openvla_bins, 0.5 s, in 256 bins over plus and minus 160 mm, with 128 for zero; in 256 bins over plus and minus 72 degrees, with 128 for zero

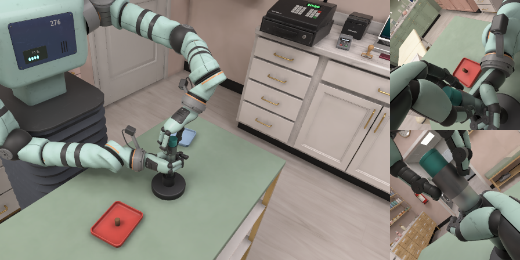R -27 72 830, 83 -26 49, 54 56 -63, 0, tips 18 51 94, 17 34 58, 4 32 56. L -60 43 766, -10 79 61, 66 -40 63, 25, tips 18 -20 104, 21 -59 105, 4 -57 105. Base. Camera 664, 10 -79 -61

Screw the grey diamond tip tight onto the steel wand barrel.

128 127 128 128 128 128 0 128 128 128 128 128 128 128 128 128 128 128 128 130 114 118 108 125 129 128 127 127 128 130 125 128 128 128 128
